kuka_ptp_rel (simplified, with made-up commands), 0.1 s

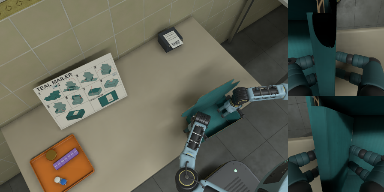R joints 65 35 -78 98 70 -90 -24, 464 -121 13, 0 0 -100, 10 100 0, 40, tips 19 -24 109, 19 32 116, -19 32 116, -19 -24 110. L joints 76 32 -92 91 78 -80 -35, 486 110 0, 1 0 -100, 9 100 0, 4, tips 19 4 107, 19 -16 107, -19 -17 107, -19 4 107. Torso joints 628. Base. Camera 344 538 1331, 33 -23 -92, -58 -81 -1

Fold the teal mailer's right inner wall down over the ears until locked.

R: PTP_REL {A1 0.01, A2 0.26, A3 0.07, A4 0.25, A5 0.07, A6 -0.06, A7 -0.03}
R: GRIP(35.0)
R: SET_thumb({thumb_x 0.0, thumb_y 3.2, thumb_z 0.1})
R: SET_ring({ring_x 0.0, ring_y 2.7, ring_z 0.2})
L: GRIP(0.0)
